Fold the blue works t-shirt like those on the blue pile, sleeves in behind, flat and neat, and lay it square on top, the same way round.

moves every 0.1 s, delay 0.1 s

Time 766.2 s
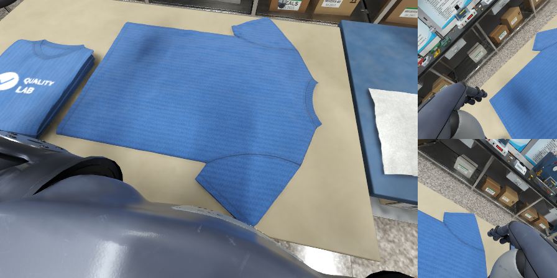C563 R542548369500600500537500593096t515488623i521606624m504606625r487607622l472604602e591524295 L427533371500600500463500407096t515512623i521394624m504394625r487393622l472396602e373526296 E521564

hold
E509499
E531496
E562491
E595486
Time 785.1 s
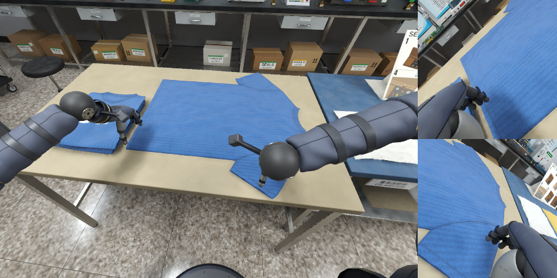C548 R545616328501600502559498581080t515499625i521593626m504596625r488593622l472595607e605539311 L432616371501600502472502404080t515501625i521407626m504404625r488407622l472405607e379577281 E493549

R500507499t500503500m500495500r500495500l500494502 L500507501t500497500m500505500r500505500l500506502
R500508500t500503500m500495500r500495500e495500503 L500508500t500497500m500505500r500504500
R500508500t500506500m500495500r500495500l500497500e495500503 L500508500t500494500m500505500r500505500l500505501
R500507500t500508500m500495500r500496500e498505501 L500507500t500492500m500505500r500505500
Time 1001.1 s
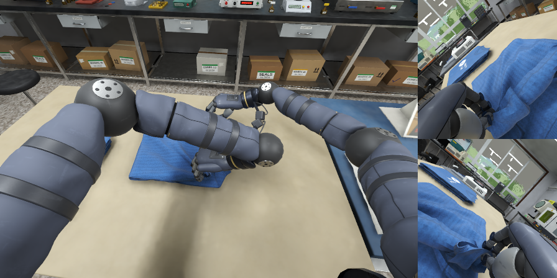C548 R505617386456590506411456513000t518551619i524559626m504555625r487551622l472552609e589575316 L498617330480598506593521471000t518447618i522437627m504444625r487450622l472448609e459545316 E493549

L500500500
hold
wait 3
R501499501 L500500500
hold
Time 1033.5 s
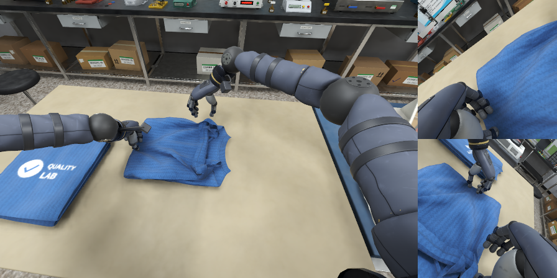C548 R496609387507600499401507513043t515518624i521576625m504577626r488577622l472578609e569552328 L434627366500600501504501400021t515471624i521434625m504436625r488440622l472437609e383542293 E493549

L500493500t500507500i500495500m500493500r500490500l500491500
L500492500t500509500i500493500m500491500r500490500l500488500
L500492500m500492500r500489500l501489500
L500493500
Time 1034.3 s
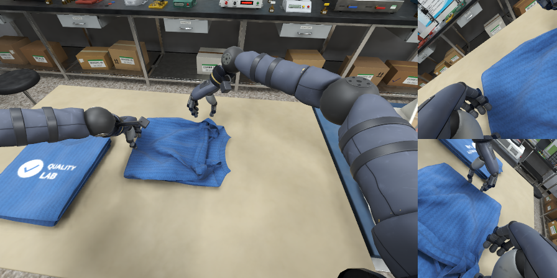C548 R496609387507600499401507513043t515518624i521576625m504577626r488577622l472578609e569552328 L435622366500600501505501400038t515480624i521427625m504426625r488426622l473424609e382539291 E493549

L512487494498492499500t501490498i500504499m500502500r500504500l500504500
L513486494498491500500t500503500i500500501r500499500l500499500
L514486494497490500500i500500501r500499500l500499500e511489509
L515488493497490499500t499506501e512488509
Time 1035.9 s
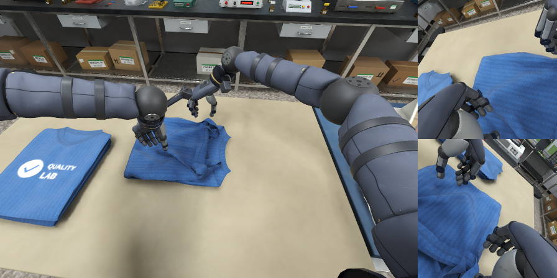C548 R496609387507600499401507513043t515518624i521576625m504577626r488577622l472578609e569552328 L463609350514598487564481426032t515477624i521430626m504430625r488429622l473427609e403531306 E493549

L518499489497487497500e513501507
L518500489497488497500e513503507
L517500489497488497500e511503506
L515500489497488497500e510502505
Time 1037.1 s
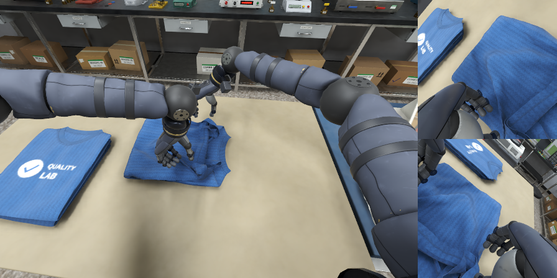C548 R496609387507600499401507513043t515518624i521576625m504577626r488577622l472578609e569552328 L482609337537592488588461472032t515477624i521430626m504430625r488429622l473427609e413535311 E493549

L503502496499496498500
L501501498499499499500
L500500500
hold
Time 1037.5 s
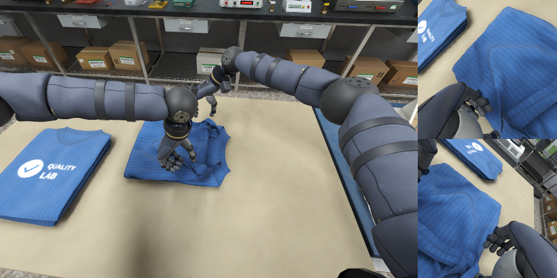C548 R496609387507600499401507513043t515518624i521576625m504577626r488577622l472578609e569552328 L483610335541591490588458479032t515477624i521430626m504430625r488429622l473427609e412537312 E493549

R500500500500501500500t500504501i500497501m500495500r500496500l500497500
R500500500500505500500i500496501m500494500r500495500l500496500 L502500501501504502500
R501499500500509500500t500504500i500496500r500495500l500496500 L504500501503508503500
R502499499500511501500t501505499i500497499m500498499r500497500l500497500 L506499502503510503500
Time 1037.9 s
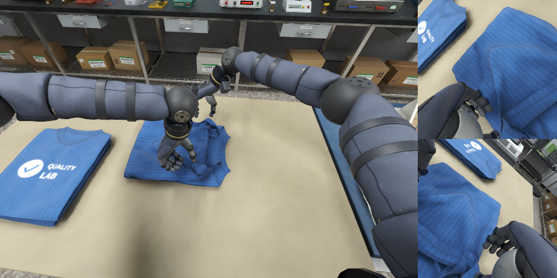C548 R496609387507600499402507516038t515520625i521574626m504573626r488574622l472576609e569551328 L483610336540591489588459477032t515477624i521430626m504430625r488429622l473427609e413537312 E493549

R502500499501513501500t501515497i500492499m500496499 L506499502503511503500
R502500499501514501500t500504500i500498500m500498500 L506500502504511504500e509492502
R502500500501514501500t501509498i500495499m500497499 L506500502504512504500
R502500499500514501500t499492501i500503500m500502500 L507500502504513504500
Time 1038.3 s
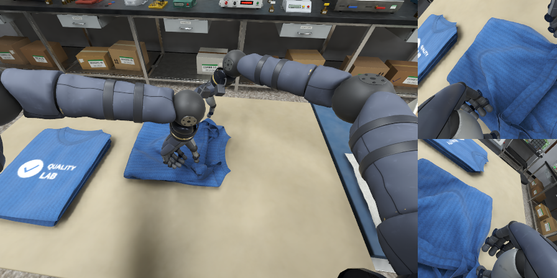C548 R497609387506600499406506534022t516531623i521567625m504569625r488571622l472573609e574549327 L486610337534593488585465461032t515477624i521430626m504430625r488429622l473427609e417535313 E493549

R502500499500515501500m500502500 L507500502504513505500
R502500499501516501500 L507500502504513505500
R502500499501516501500t500497501e505486498 L507500502504513504500
R502500499500516500500 L507500502504513504500
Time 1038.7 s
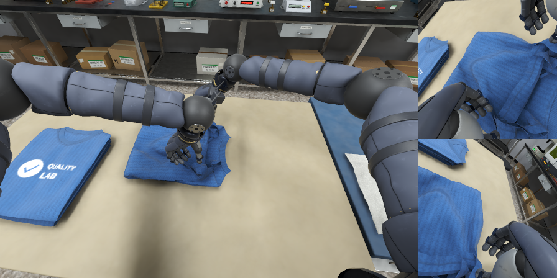C548 R498609386504600499416504555031t515524624i521570625m504570625r488571622l472573609e578546326 L488610337524596488577473442032t515477624i521430626m504430625r488429622l473427609e421533314 E493549

R501499500501516500500 L507500502504514505500
R501500500501516501500 L507500502505514505500
R502500499500516501500 L507500502505513504500
R503500499500516501500 L508501502504513504500
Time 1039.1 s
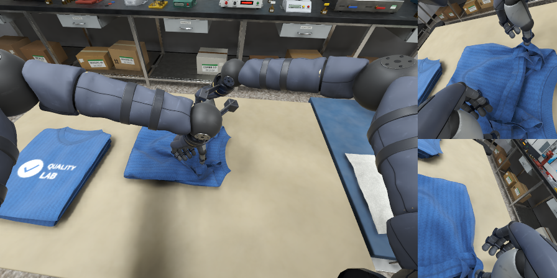C548 R499609386503600499432502573032t515523625i521570625m504570625r488571622l472573609e578540325 L491610339515598490565483426032t515477624i521430626m504430625r488429622l473427609e425531314 E493549

R502500499501515501500e497491500 L507501502504513504500
R502500500501515501500 L506500502504513504500
R501500499500515500500 L506500501503512504500e508493500
R501500499500514500500 L506500501503511504500
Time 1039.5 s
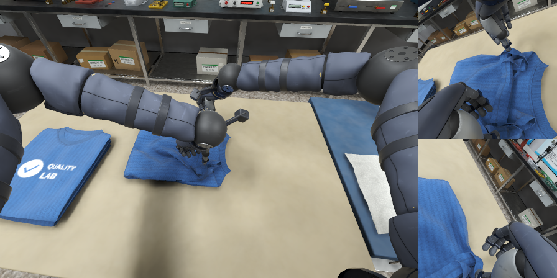C548 R500609386501600500451501587032t515523625i521570625m504570625r488571622l472573609e577537325 L494611340508600494549491413032t515477624i521430626m504430625r488429622l473427609e428530315 E493549

R501500499501513501500 L506500501504511504500
R502500499501512501500 L506500501503510503500
R501500499500510500500 L505500501503509503500
R500500500500506500500
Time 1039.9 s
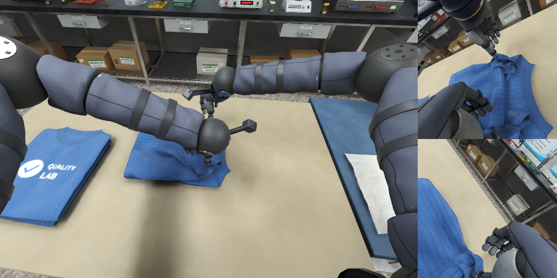C548 R500609386500600500470500595032t515523625i521570625m504570625r488571622l472573609e576536325 L496611340501600498535498406032t515477624i521430626m504430625r488429622l473427609e431528315 E493549

hold
L500500500
hold
Rt500496500i500504501m500504501r500504500l500504500 L500500500
R498502500t500495500i500505501m500505501r500505500l500505500 L498502500
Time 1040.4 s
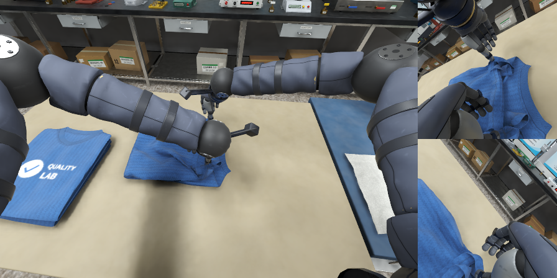C548 R500610386500600500475500597032t515523625i521570625m504571625r488571622l472573609e575536326 L497611341500600500531500405032t515477624i521430626m504430625r488429622l473427609e432528315 E493549

R496504501m500504500l500504500 L495504499
R496505501i500502500 L494505499
R497505500 L494506499
R499506500 L496506499
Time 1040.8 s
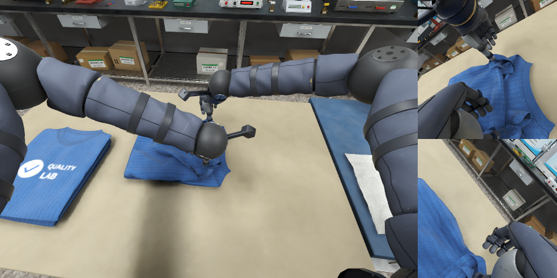C548 R499611386500600500475500597041t515519625i521575626m504575625r488576622l472578609e574537326 L495613340500600500531500405032t515477624i521430626m504430625r488429622l473427609e431529315 E493549

R500507500 L497507499
R500508500e497502501 L498508500
R500508500e497501501 L499508500500501500500e497509501
R500507500 L500507500e496514502
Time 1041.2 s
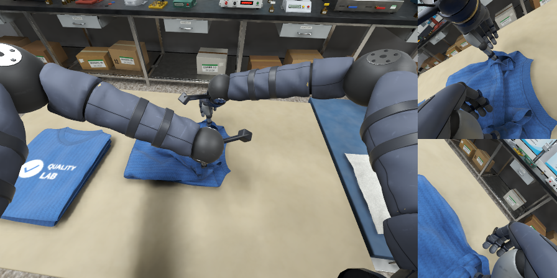C548 R499614386500600500475500597041t515519625i521575626m504575625r488576622l472578609e573538326 L494616340500600500530500405032t515477624i521430626m504430625r488429622l473427609e430530315 E493549

R500507500 L500508500e497515502
R500507500 L500508500
R500508499 L500508500
R500507499 L500507500
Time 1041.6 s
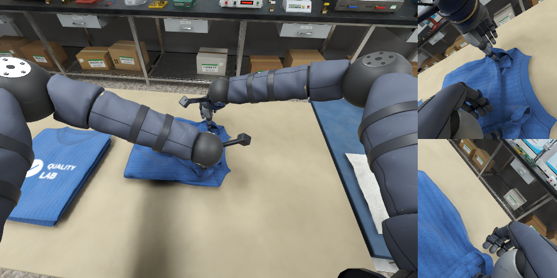C548 R499617386500600500475500597041t515519625i521575626m504575625r488576622l472578609e572540327 L494619340500600500530500405032t515477624i521430626m504430625r488429622l473427609e429536316 E493549

R500506500 L500506500
R500504500 L500504500
hold
hold
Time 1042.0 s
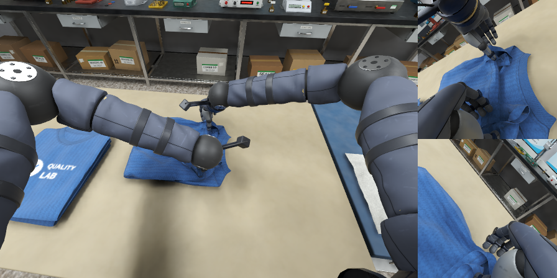C548 R499620386500600500475500597041t515519625i521575626m504575625r488576622l472578609e572541327 L494622340500600500530500405032t515477624i521430626m504430625r488429622l473427609e429537316 E493549

R500499500
Rt500503500i500497500m500497500r500497500l500497500 Lt500498500i500502499m500502500r500502500l500502500
R500500501t501508499i500496499m500499500r500493500l500494500 Lt501491499i500507499m500501500r500507500l500507500
R500501501t500504500i500496500m500497500r500497500l500498500 L500500499t502480495i500512497m500504499
R500502500t501507499i500496500r500494500l500495500 Lt503468488i500518495m500508498
Rt501518495i499490498m500494499l500496500 Lt504465483i499520492m500511496r500504500l500503500
